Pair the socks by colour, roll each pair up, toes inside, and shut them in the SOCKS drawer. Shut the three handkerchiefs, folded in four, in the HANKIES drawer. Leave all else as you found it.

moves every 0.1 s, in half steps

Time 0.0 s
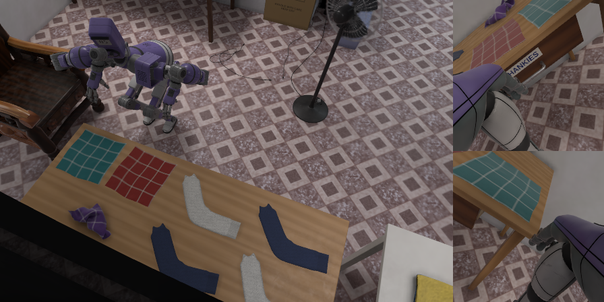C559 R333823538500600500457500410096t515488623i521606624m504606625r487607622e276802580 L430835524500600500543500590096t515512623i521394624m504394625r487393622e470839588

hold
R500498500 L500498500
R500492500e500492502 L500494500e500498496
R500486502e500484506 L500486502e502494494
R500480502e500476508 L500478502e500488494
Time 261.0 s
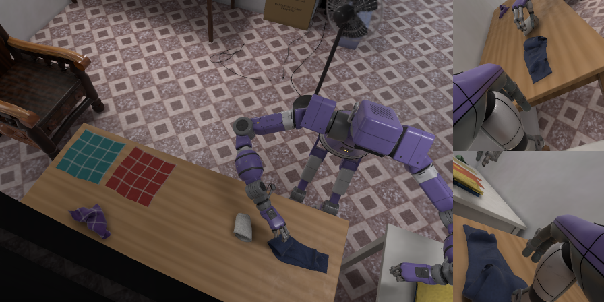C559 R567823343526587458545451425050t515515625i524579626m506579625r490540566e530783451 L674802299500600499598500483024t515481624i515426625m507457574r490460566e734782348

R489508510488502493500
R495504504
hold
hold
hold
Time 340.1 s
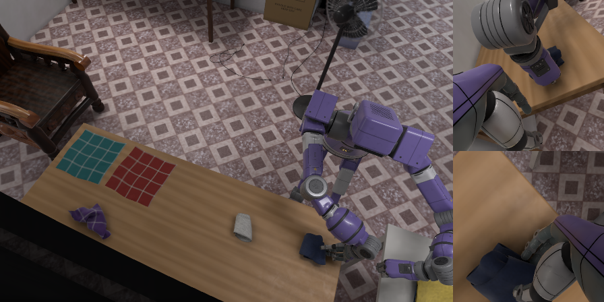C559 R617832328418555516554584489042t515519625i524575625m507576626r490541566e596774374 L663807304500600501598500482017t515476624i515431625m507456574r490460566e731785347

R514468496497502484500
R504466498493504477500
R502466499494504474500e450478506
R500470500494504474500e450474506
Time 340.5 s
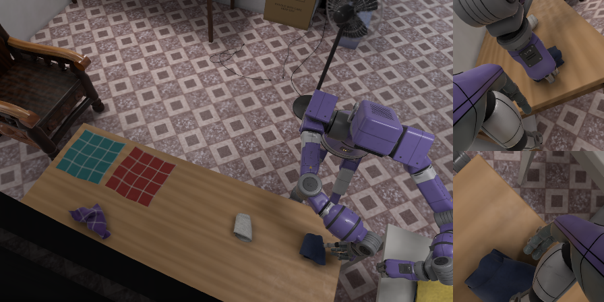C559 R620825328428568515566574485061t515509625i524585625m507585626r490541566e589771374 L663807304500600501598500482017t515476624i515431625m507456574r490460566e731785347

R498474501495504471500e448486511
R492476502494504469500
R486478502493502472500
R482478504493502472500
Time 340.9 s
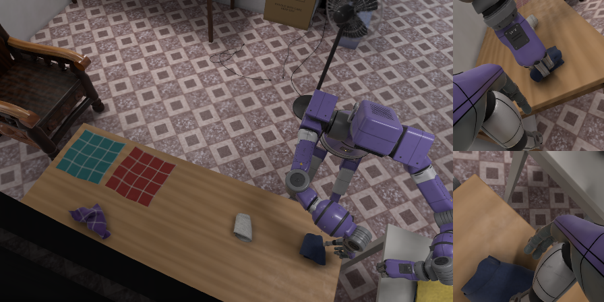C559 R619820328445582513580557480062t515509625i524585625m507586626r490541566e577769378 L663807304500600501598500482017t515476624i515431625m507456574r490460566e731785347

R479480503493502472500
R476484505493502472500
R472486507493502472500
R470486507493502472500
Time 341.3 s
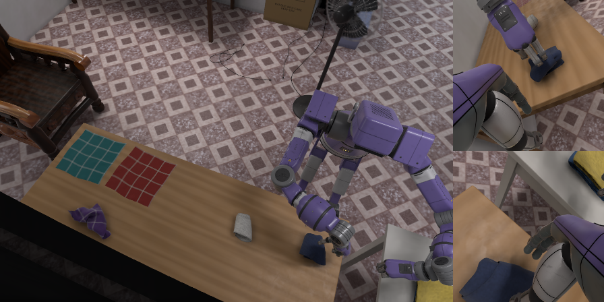C559 R615817329464593509590537476062t515509625i524585625m507586626r490541566e565773384 L663807304500600501598500482017t515476624i515431625m507456574r490460566e731785347

R471490505493502472500
R473494504493502472500
R474498506493502472500
R472500507493502472500
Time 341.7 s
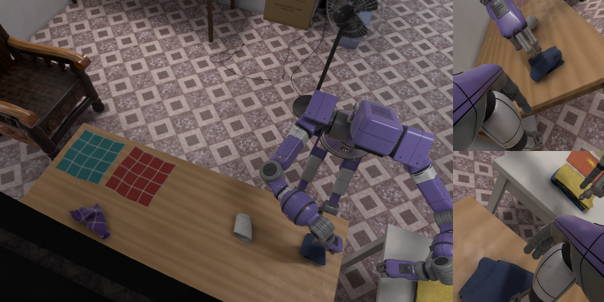C559 R610815330485599504595516474062t515509625i524585625m507586626r490541566e555778392 L663807304500600501598500482017t515476624i515431625m507456574r490460566e731785347

R474500506492502473500
R474502506492502473500
R474504506493500472500
R474504506493500472500
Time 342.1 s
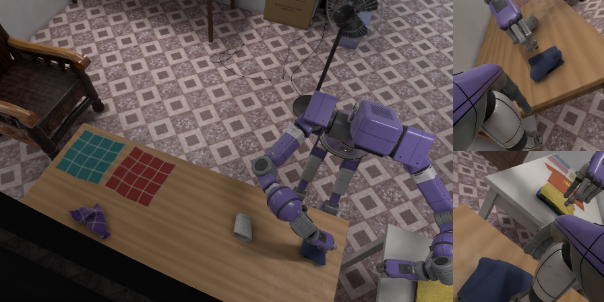C559 R604815331506600498596494473062t515509625i524585625m507586626r490541566e549785401 L663807304500600501598500482017t515476624i515431625m507456574r490460566e731785347

R472506507492502473500
R472508507491502471500
R472508507493502472500
R474510506493502475500
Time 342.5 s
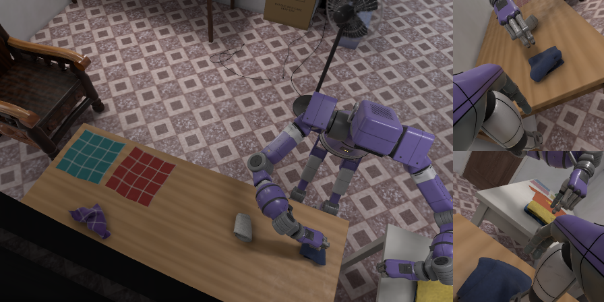C559 R599816332527596492592472472062t515509625i524585625m507586626r490541566e546791409 L663807304500600501598500482017t515476624i515431625m507456574r490460566e731785347

R476512505493502477500
R482510504496500482500
R488508503497500488500
R494504501497500495500
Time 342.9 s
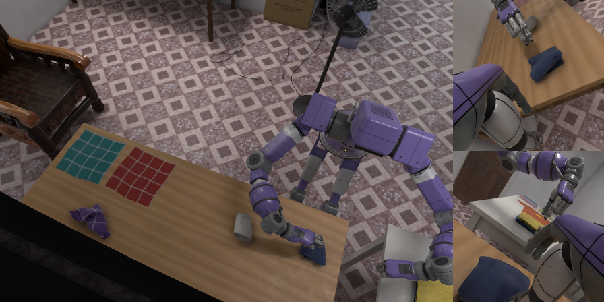C559 R596818333540591487587458473062t515509625i524585625m507586626r490541566e546796414 L663807304500600501598500482017t515476624i515431625m507456574r490460566e731785347

hold
hold
hold
R499500503500506500500
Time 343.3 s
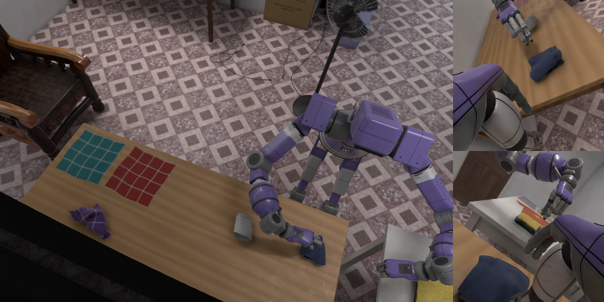C559 R595818333540591487586458473062t515509625i524585625m507586626r490541566e546796414 L663807304500600501598500482017t515476624i515431625m507456574r490460566e731785347

R496500506499510498500
R494500510499516498500
R493500512499522498500
R491500513499526498500
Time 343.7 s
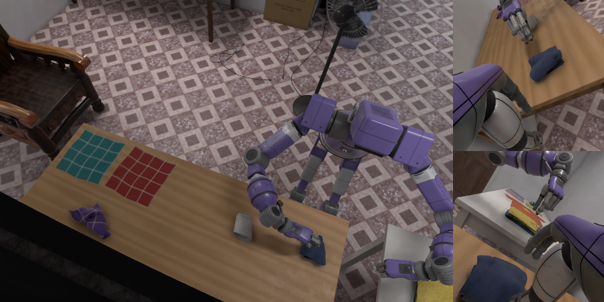C559 R594818335539590481581456461062t515509625i524585625m507586626r490541566e543798420 L663807304500600501598500482017t515476624i515431625m507456574r490460566e731785347

R490502516498528496500
R492502517498528496500
R492502517496530497500
R494502516496530497500
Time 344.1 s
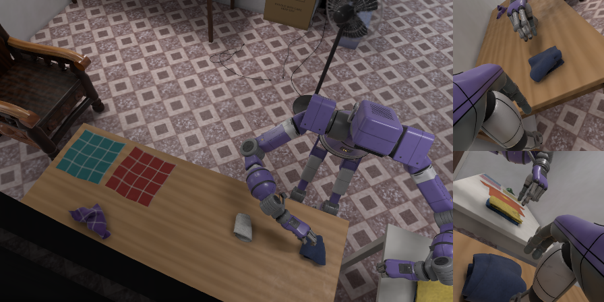C559 R592819338535589471570454445062t515509625i524585625m507586626r490541566e539799432 L663807304500600501598500482017t515476624i515431625m507456574r490460566e731785347

R495502518498528496500e483490548
R497502517499528498500
R499502516499528498500
R501502517498530496500
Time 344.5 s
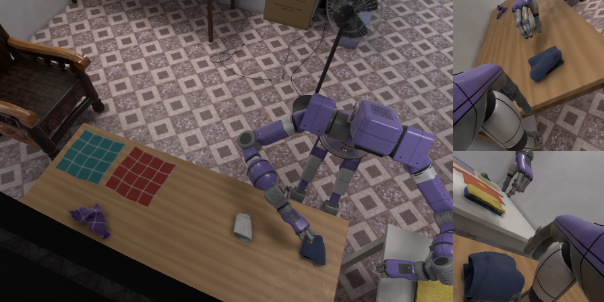C559 R591819341530588463555453431062t515509625i524585625m507586626r490541566e536797442 L663807304500600501598500482017t515476624i515431625m507456574r490460566e731785347

R501502517496530497500
R504504518496528497500
R505504515499528498500
R507504514497528499500
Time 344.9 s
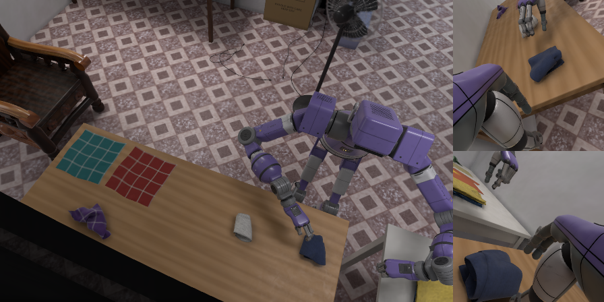C559 R592820345522587456538450422062t515509625i524585625m507586626r490541566e537799449 L663807304500600501598500482017t515476624i515431625m507456574r490460566e731785347

R509506514493530499500
R509510515493530499500
R509512515493530499500
R509516515491528500500
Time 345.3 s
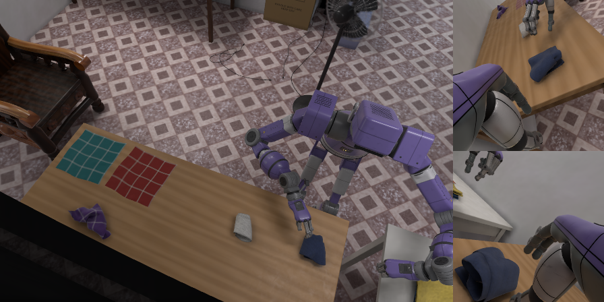C559 R593822348513584447520445419062t515509625i524585625m507586626r490541566e547811456 L663807304500600501598500482017t515476624i515431625m507456574r490460566e731785347

R510520517491528500500
R511524519491530500500
R511524519492530502500
R512526521494528501500
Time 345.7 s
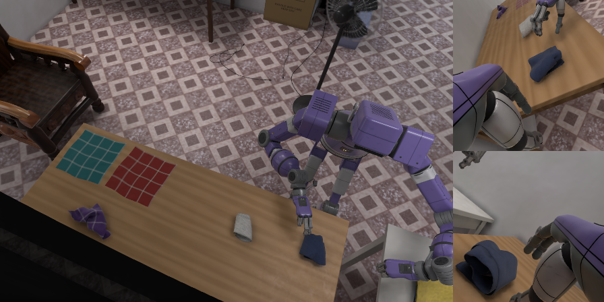C559 R595826352501580440502440420062t515509625i524585625m507586626r490541566e564824465 L663807304500600501598500482017t515476624i515431625m507456574r490460566e731785347

R514528520494528501500
R513528518494526501500
R512526516494524501500
R509520514496518500500
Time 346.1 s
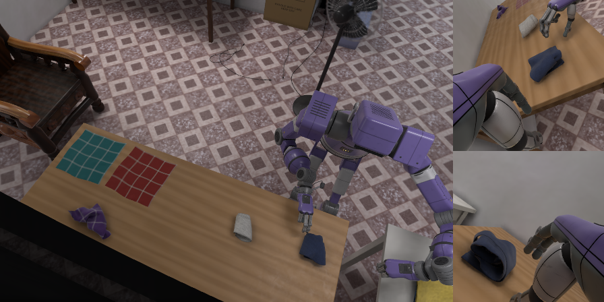C559 R597832356490577438487437424062t515509625i524585625m507586626r490541566e587831474 L663807304500600501598500482017t515476624i515431625m507456574r490460566e731785347

R507514510496514502500e552504517
R503508505498508501500e526502508
Re510500502
hold
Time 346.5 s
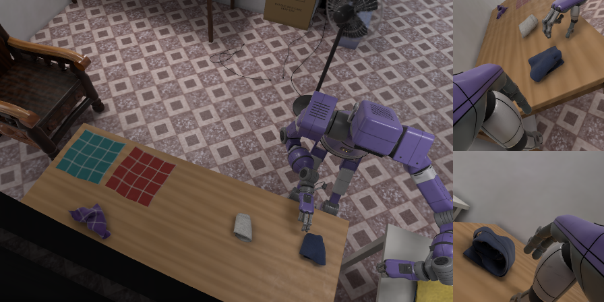C559 R598833357487577437483436425062t515509625i524585625m507586626r490541566e594831477 L663807304500600500598500482017t515476624i515431625m507456574r490460566e731785347

hold
hold
B495497500
B486493500
B477489500
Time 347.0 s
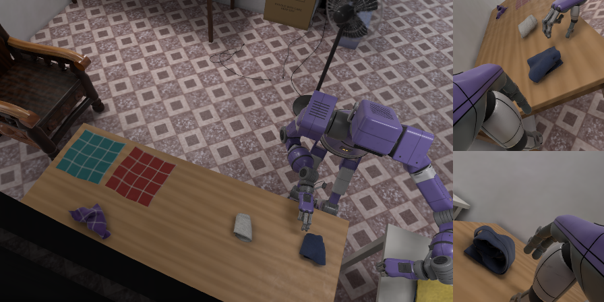C559 R598834359487577438483436425062t515509625i524585625m507586626r490541566e594831480 L663808306500600501598500482017t515476624i515431625m507456574r490460566e731785350

B468485500
R501498502 B460481500
B453478500
B447475500
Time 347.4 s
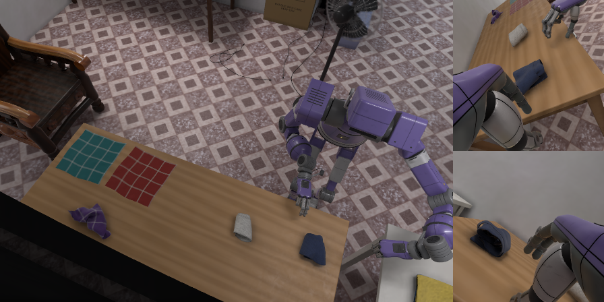C559 R598834378487577437484436425062t515509625i524585625m507586626r490541566e594831498 L663808325500600501598500482017t515476624i515431625m507456574r490460566e730785369

B444474501
B441472501
B441472500
B441472500
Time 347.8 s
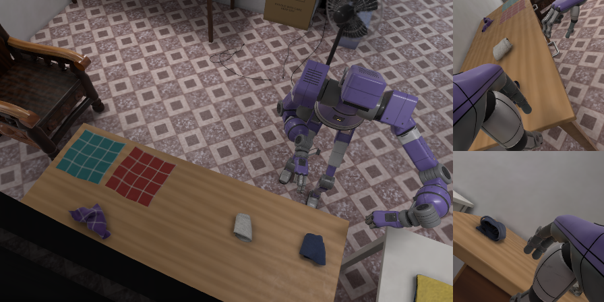C559 R598833407487577437484436425062t515509625i524585625m507586626r490541566e594831527 L663807354500600501598500482017t515476624i515431625m507456574r490460566e731785398

B444474500
B447475500
B453478500
B460481500
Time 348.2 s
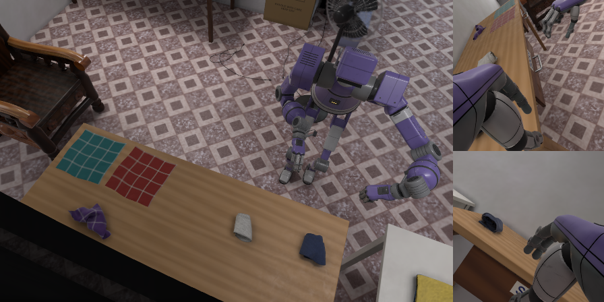C559 R598833433487576437484436425062t515509625i524585625m507586626r490541566e594831553 L663807380500600500598500482017t515476624i515431625m507456574r490460566e731785424

B467484500
B476489501
B485493501
hold
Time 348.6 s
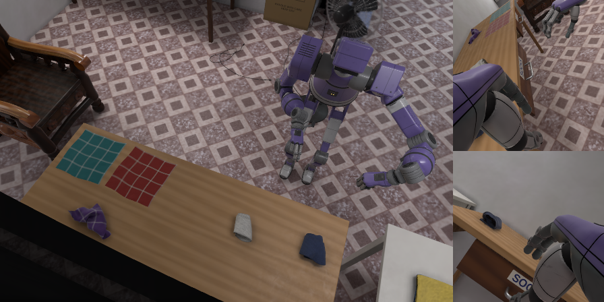C559 R598833446487576437484436425062t515509625i524585625m507586626r490541566e594831565 L664807393500600500598500483017t515476624i515431625m507456574r490460566e731785436

hold
hold
hold
hold
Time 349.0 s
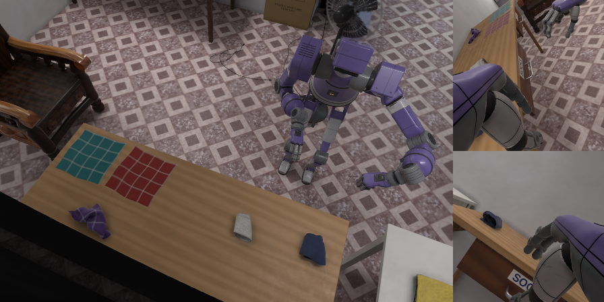C559 R598833445487577437484436425062t515509625i524585625m507586626r490541566e594831565 L664807392500600501598500483017t515476624i515431625m507456574r490460566e731785436

L500502500
R500512500e524510504 L500514500e496520500
R501530502e545526506 L500530500502500499500e490544498
R501544502502500499500e549538506 L501544502e488558499
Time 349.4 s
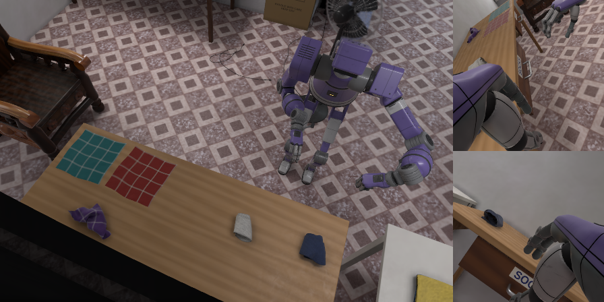C559 R598837445487577437484436425062t515509625i524585625m507586626r490541566e598834566 L664811392500600501598500483017t515476624i515431625m507456574r490460566e730790436

R500548500e546538503 L500548500e491560500
R500548500e539534504 L499546498e494554501
R499540498e534534502 L500540500e496550500
R499528498498500501500e527536496 L500528500e494544496
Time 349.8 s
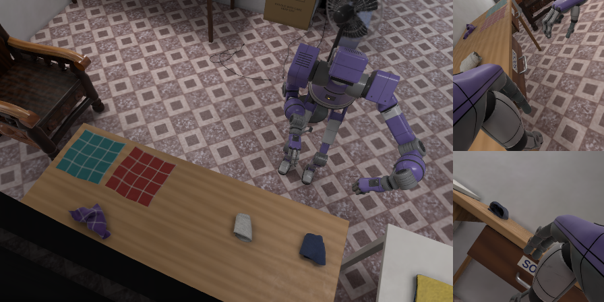C559 R598847445487577438484436424062t515509625i524585625m507586626r490541566e607842567 L664821393500600501598500483017t515476624i515431625m507456574r490460566e728802437

Re521522497 L500510500498500501500e496528495
hold
hold
hold
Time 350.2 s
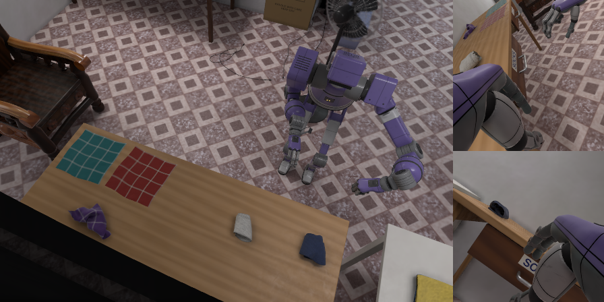C559 R598848445487577437484436425062t515509625i524585625m507586626r490541566e610845566 L664822393500600500598500483017t515476624i515431625m507456574r490460566e727806436

hold
R489506490500502500500t500503500i500496500m500497500e489506490
R477510480500504500500t500509500i500491500m500491500e473510480
R465514468498508501500t500512500i500488500m500488500e459514469
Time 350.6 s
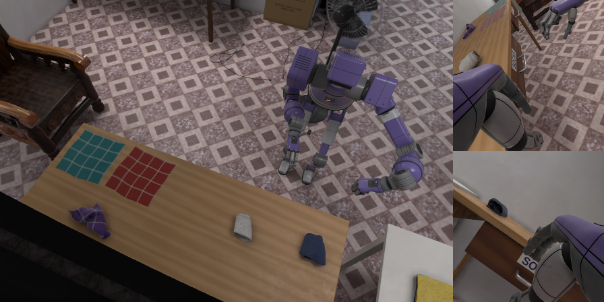C559 R595849443486577437483436425055t515512625i524581625m507582626r490541566e607846564 L664822393500600500598500483017t515476624i515431625m507456574r490460566e727806436

R456518459498510501500t500511500i500493500m500489500e451514461
R448522451498510501500t500503499i499498500m500498499r500500499e443512454
R442524448498510501500t500499500i500499500m500498500r500499500e449510449
R439526445498512501500t500499500i500500501m500499500e455508446
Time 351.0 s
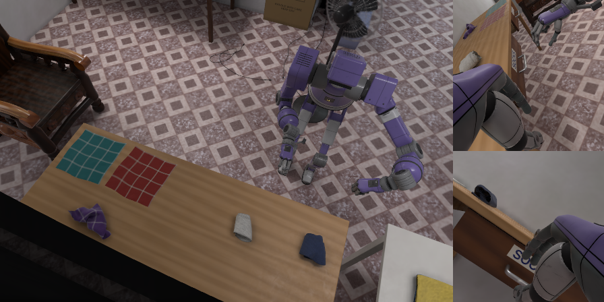C559 R584854433481576437478435428039t515520624i523574625m507574625r490540566e596849554 L664822393500600500598500483017t515476624i515431625m507456574r490460566e727806436

R441524446498512501500t500504500i500498500m500496500r500500499e470506446
R446522450498512501500t500502500i500498500m500499500r500501500e481506449
R454520458498510501500t500503500i500497500m500498500e480502457
R462514465498508501500t500501500m500501500r500500501e483500464
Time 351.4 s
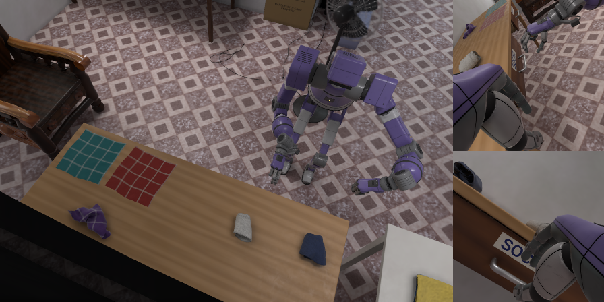C559 R572859422475575438472434431034t515522624i524572626m507571625r490541566e589850543 L664822393500600500598500483017t515476624i515431625m507456574r490460566e727806436

R474510477i500499500
R487506486500502500500m500501500
hold
hold
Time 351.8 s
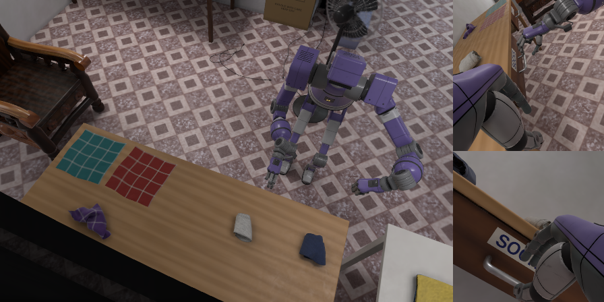C559 R568860418474574439470433432033t515523624i524571626m507571625r490540566e588849539 L664822393500600500598500483017t515476624i515431625m507456574r490460566e727806436

hold
R500502500t500501500i500499500m500499500
R497504495t500506499i500496499m500497499r500500499
R496506491t500502500i500497500m500498500e494500492
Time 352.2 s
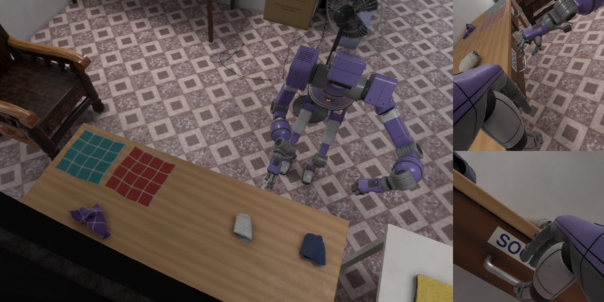C559 R568861417474574439470433432028t515526624i524568625m507570625r490540566e588849539 L664822393500600500598500483017t515476624i515431625m507456574r490460566e727806436

R496506491t500502500e489498492
R497506493t500505499i500497499m500497499r500500499e490498493
R496506491t501500500i500499500m500499500r500500501e492498493
R496506491t500499500i500501500r500500501e494498492
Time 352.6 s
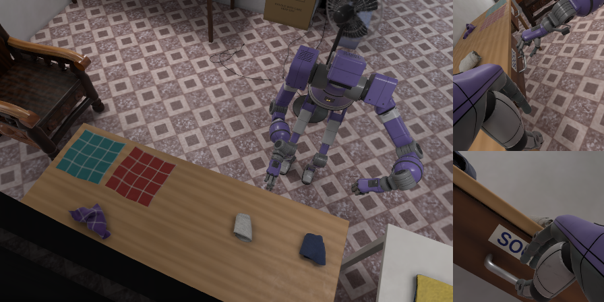C559 R567862416474574439470433432024t515528624i524566625m507568625r490540566e587849537 L664822393500600500598500483017t515476624i515431625m507456574r490460566e727806436

R496506491t500497501e497500493
R498506492e498500492
R498506492e500500491
R497506493e503500492
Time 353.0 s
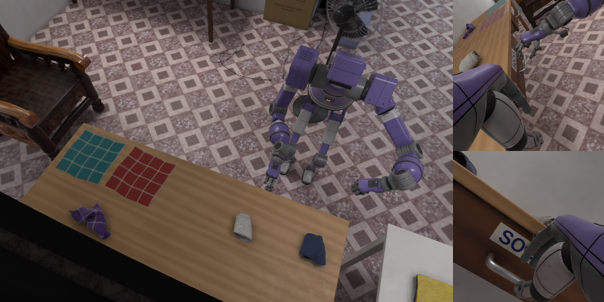C559 R566864414474574439471433432027t515526625i524568625m507568625r490540566e586849535 L664822393500600500598500483017t515476624i515431625m507456574r490460566e727806436

R497508493e503500492
R497508493e501500493
R497508493e500500491
R496506491e498500492
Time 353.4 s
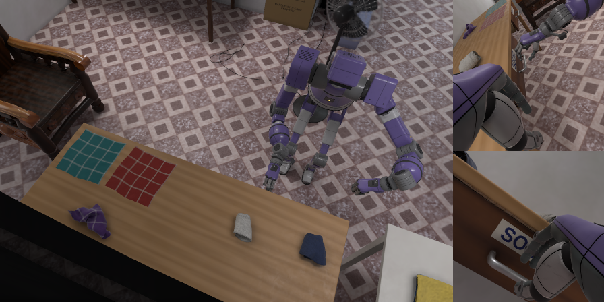C559 R566865412474574439471433432027t515526625i524568625m507568625r490540566e587849534 L664822393500600500598500483017t515476624i515431625m507456574r490460566e727806436

R496506491e496498491
R497508493e494498492
R497508493e495498494
R499510494e495498494
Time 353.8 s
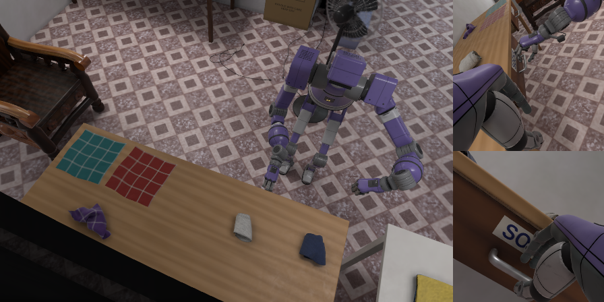C559 R565867410474574439470433432027t515526625i524568625m507568625r490540566e586849532 L664822393500600500598500483017t515476624i515431625m507456574r490460566e727806436

R499508494e495498494
R497508493e495500494
R497508493e494498492
R497508493e495498494
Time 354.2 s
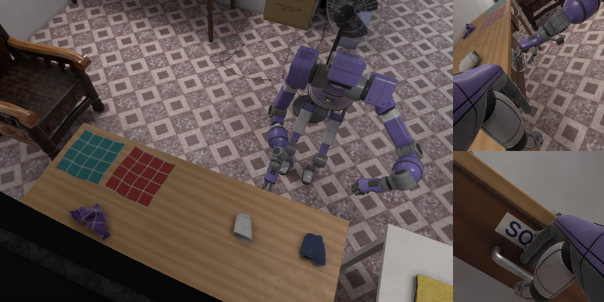C559 R564869409474574439471433432027t515526625i524568625m507568625r490540566e584848530 L664822393500600500598500483017t515476624i515431625m507456574r490460566e727806436

R497508493e497498493
R497508495e497498493
R497508495e495498494
R498508496e496500495
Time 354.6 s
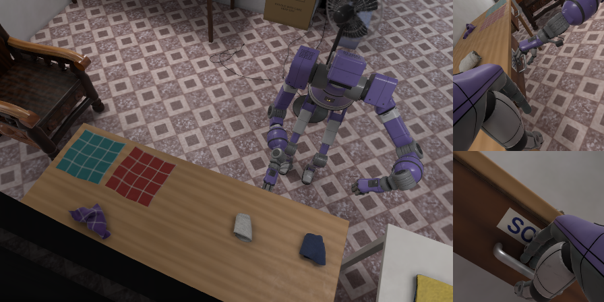C559 R564871407474574439471433432027t515526625i524568625m507568625r490540566e584848529 L664822393500600500598500483017t515476624i515431625m507456574r490460566e727806436

Re499500498
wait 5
R499500498
hold
hold
Rt500502500m500500501
Rt500506500i500496500m500496500
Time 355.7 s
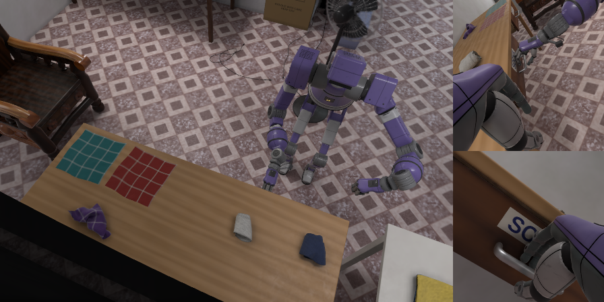C559 R564871407474574438471433432026t515526625i524568625m507567625r490540566e583848529 L664822393500600500598500483017t515476624i515431625m507456574r490460566e727806436

Rm500495500
Rt500505500i500496500m500495500
Rt500505500i500495500m500495500
Rt500505500m500495500
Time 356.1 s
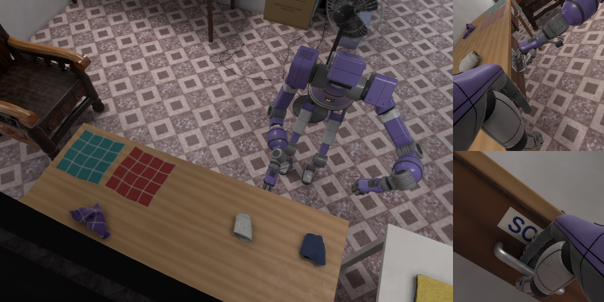C559 R564871407474574439471433432014t515533625i524563625m507561625r490540566e583848529 L664822393500600500598500483017t515476624i515431625m507456574r490460566e727806436

Rt500505500i500495500m500495500
Rt500505500i500495500m500495500
Rt499500500i500495500m500495500
Ri500495500m500495500
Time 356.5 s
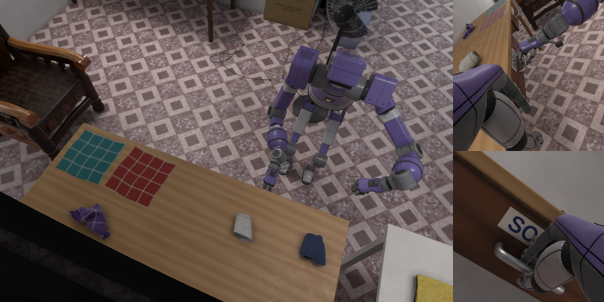C559 R564871407474574439471433432004t515536625i524556625m507555625r490540566e583848529 L664822393500600500598500483017t515476624i515431625m507456574r490460566e727806436

Rt500500499i500495500m500496500
Rt500504499i500499500m500499500
Rt501512496i499497498m499497497r500500498
Rt502522492i498493496m499492495r500500497
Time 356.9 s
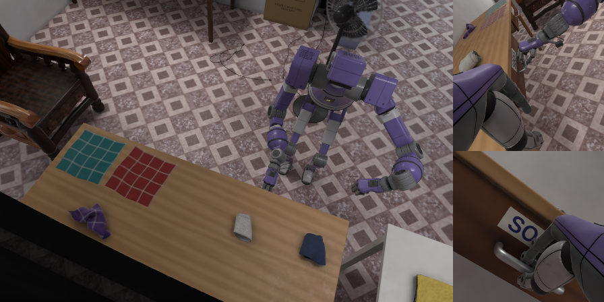C559 R564871407474575439471433432000t515537624i524553625m506551625r490540566e583848529 L664822393500600500598500483017t515476624i515431625m507456574r490460566e727806436

Rt503529487i497489494m499489493r500500497
Rt503526488r500500497
Rr500500497
Rr500500497
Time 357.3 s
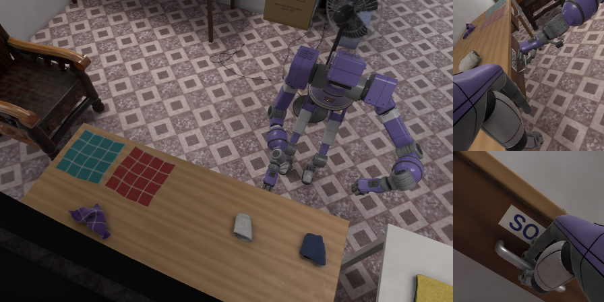C559 R563872407474575439470433431000t515541623i523551624m508549623r490541562e584848528 L664822392500600500598500483017t515476624i515431625m507456574r490460566e727806436

R502492504r500500497
R504492509r500501497
R508492516i498490496m497491495r500501497
R510492522
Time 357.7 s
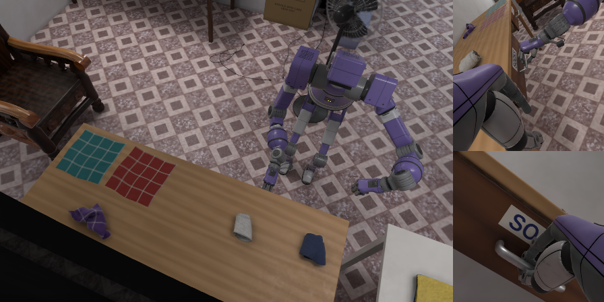C559 R564872408474575439470433431000t515541623i523552624m507549623r490541558e584848530 L663822392500600501598500483017t515476624i515431625m507456574r490460566e727806436

R513492527r500501498
R512492530
R513492532
R514492531
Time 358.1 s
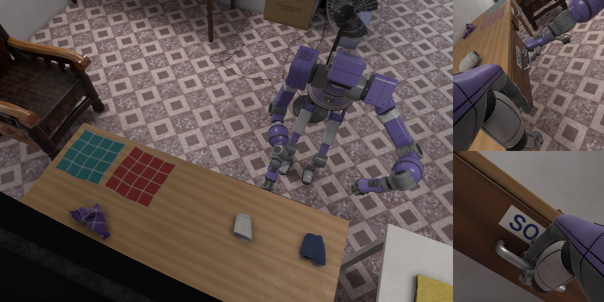C559 R566872414474575439470433432000t515541623i523552624m505549624r490542556e586849536 L664822392500600501598500483017t515476624i515431625m507456574r490460566e727806436

R514492531
R513492527
R510492522
R508492518
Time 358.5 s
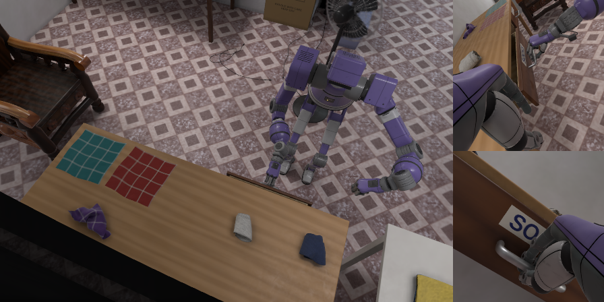C559 R569872419474575439470433432000t515541623i523551624m505549624r490542556e587849541 L663822392500600501598500483017t515476624i515431625m507456574r490460566e727806436

R506492513
hold
hold
hold
R503492507
